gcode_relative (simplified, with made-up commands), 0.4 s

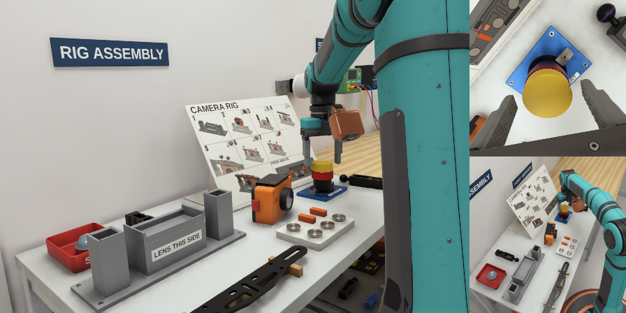R 560 -450 94, 0 0 -100, -48 -88 0, 78. Camera -37 334 323, 76 -61 -21, -63 -77 -5

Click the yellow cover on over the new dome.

G91 G1 X-20.8 Y17.0 Z50.8
